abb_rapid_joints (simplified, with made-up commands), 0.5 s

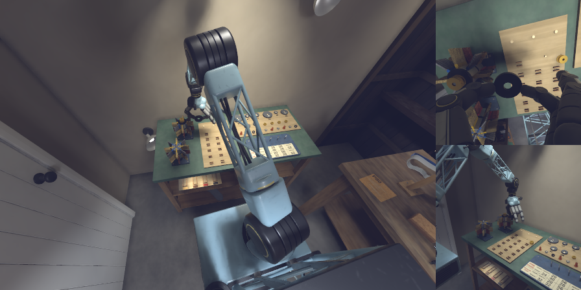R joints -15 45 -11 86 11 50 110, 816 99 184, 1 1 -100, -35 -94 -1, 47, tips 0 -37 160, 30 103 172, 0 33 161, -30 107 171. Torso joints 559. Camera 12 183 904, 60 -16 -79, -26 -96 0
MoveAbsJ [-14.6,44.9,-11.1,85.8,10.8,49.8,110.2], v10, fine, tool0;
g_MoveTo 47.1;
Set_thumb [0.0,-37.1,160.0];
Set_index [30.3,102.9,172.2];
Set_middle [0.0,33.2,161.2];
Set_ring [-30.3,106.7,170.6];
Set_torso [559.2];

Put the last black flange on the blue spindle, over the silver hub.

MoveAbsJ [-20.9,35.8,-4.9,101.9,4.8,42.3,101.0], v400, fine, tool0;
g_MoveTo 32.0;
Set_thumb [0.0,-29.6,157.0];
Set_index [30.3,95.9,176.0];
Set_middle [0.0,20.8,156.7];
Set_ring [-30.3,98.8,174.8];
